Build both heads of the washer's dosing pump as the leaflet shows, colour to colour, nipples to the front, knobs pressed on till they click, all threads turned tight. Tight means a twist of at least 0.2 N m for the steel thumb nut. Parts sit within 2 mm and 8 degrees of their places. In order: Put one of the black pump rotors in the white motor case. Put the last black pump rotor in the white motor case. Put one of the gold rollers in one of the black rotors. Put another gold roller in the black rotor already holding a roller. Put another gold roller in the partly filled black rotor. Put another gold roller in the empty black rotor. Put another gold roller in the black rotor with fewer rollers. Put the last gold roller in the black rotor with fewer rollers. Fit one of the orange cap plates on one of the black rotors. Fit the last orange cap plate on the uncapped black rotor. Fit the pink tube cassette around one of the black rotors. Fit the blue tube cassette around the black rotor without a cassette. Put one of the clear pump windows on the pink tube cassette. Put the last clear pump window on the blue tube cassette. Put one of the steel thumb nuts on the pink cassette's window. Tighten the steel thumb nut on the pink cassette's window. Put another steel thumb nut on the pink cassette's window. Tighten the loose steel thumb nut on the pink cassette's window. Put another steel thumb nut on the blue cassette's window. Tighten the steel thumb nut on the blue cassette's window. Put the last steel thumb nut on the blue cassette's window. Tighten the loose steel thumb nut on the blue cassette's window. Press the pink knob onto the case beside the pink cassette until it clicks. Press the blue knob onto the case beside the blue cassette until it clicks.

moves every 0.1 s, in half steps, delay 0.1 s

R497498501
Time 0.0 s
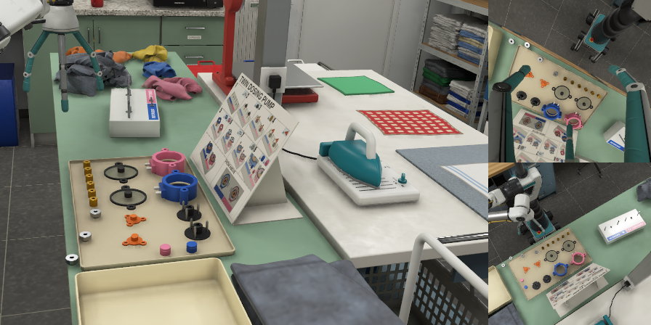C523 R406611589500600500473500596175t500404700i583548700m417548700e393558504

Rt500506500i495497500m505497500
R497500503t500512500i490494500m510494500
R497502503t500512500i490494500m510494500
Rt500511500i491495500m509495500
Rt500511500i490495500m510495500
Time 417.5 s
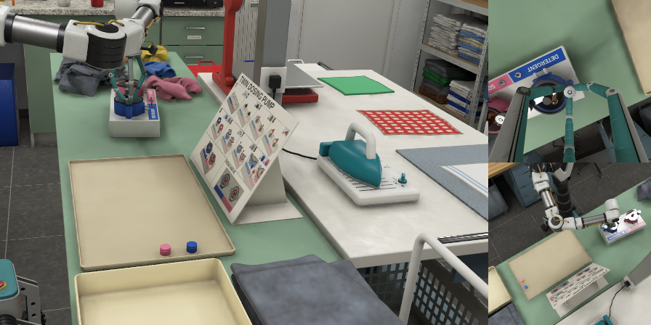C523 R420655718500600500418500443021t500484699i515508699m484508699e420592629

R494496499499636502500
R494498499499636502500t500511497i487495496m513495496
R494498499500636500500
R493498500500636500500
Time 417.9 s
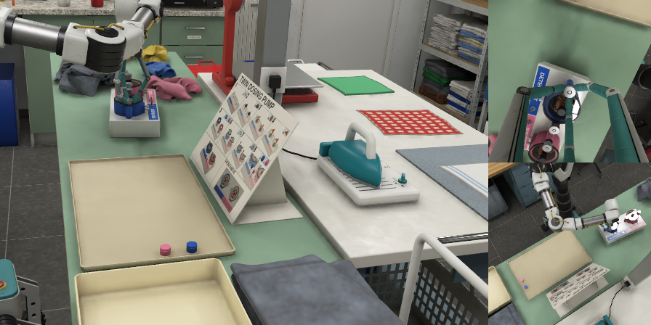C523 R420655718500600501402499519021t500484699i514508699m484508699e419594629

R493498500500636500500
R495498501499636502500
R495498501499636502500
R495498501499630502500i487493495m514493495
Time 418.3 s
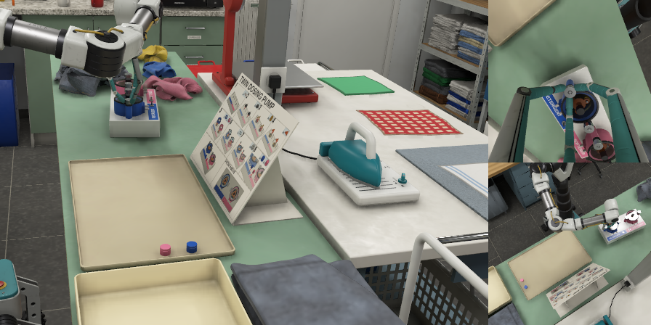C523 R420656718500600501445499583021t500485699i515509699m484509699e419597630

R495498501498592499500
R495498501498550499500
hold
hold
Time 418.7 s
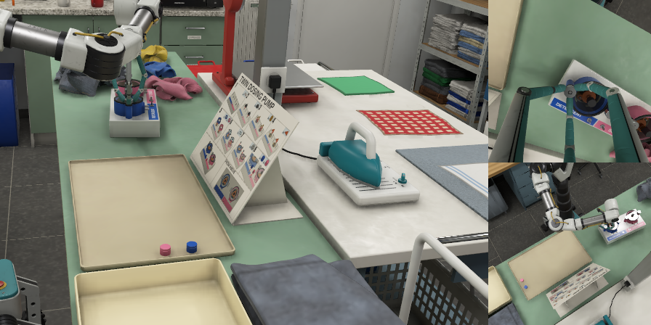C523 R420656718500600500483500599021t500485699i515509699m485509699e418599630

hold
R495496501500492500500t500507498i490495497m510495497
R495496501500478500500t500502499i496498499m504498499
R495496501500442500500t500499500i501500500m499500500
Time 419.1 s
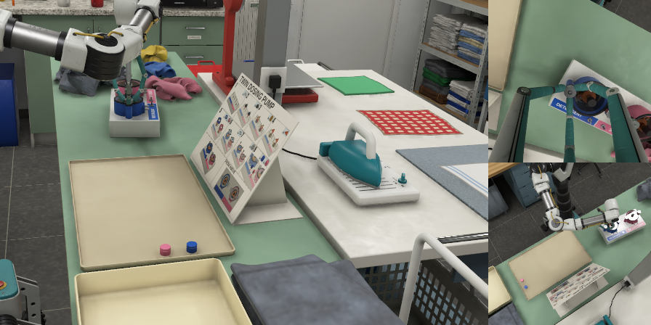C523 R420655718500600500479500598022t500484699i515509699m484509700e418598630

R496498502500406500500t500499500i501500500m500501500
R497498501500378500500t500499500i502501500m500502500
R499498502500368500500t500498500i503501500m499502500
R499498502500366500500t500497500i503502500m498502500
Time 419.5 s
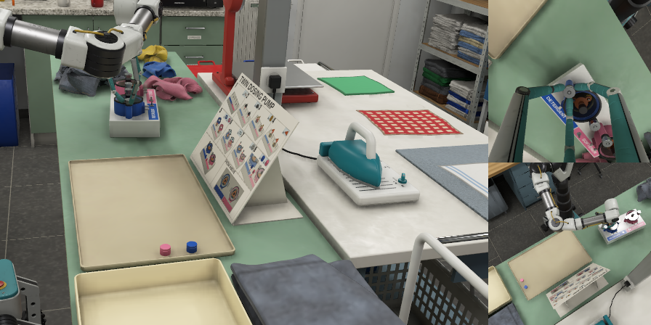C523 R420655718500600500427500568027t500481699i517510699m482511700e419596630

R497498501500368500500i502501500m499501500
R497498501500368500500t500498500
R497496501500368500500
R497498501500366500500t500499500i501500500m499500500
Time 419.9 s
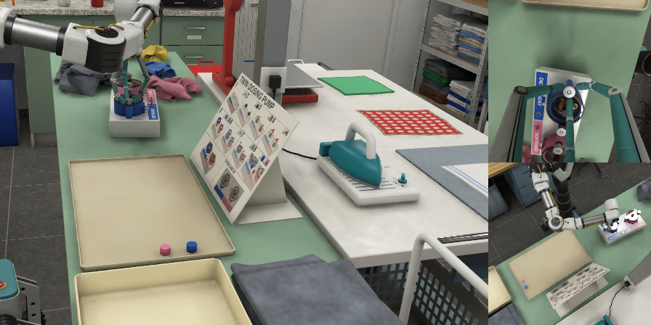C523 R420655718500600500400500497031t500479699i519511699m481512700e419593630

R497498501500366500500t500499500
R497498501500366500500
R496498502502366501500
R496498502502366501500
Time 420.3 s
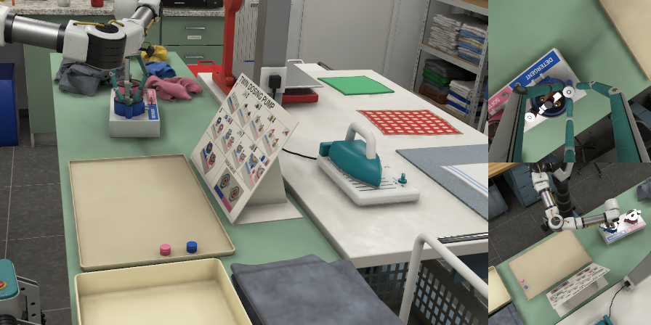C523 R420655718500600500431500427032t500478699i520511699m480512700e420591630

R497498501500368500500
R497496501500368500500
R497496501500368500500
R497498501500366500500
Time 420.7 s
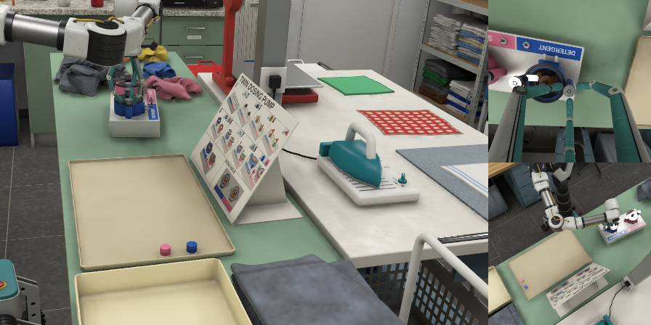C523 R420655718500600499502499400032t500478699i520511699m480512700e420589630

R497498501500366500500
R497498501500366500500
R497498501500366500500
R497498501500366500500
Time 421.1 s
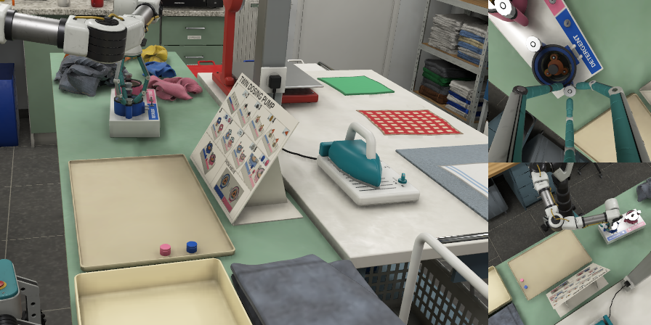C523 R420655718500600499572499431032t500478699i520511699m480512700e420587630

R497498501502368501500
R497498501502368501500
R497498501500368500500
R497498501500366500500
